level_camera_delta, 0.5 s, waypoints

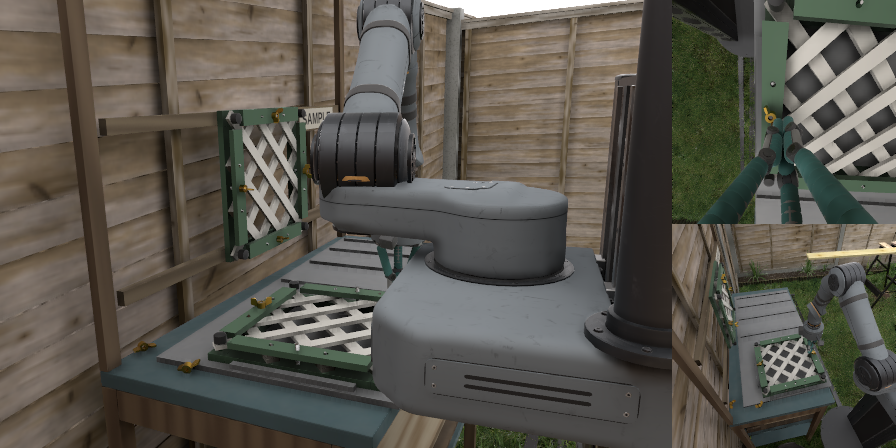R 110 397 1001, 0 100 -1, -90 0 -43, 2. Base. Camera 476, 0 22 98, 100 1 0

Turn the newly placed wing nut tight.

R543500483501458500498 B500500500
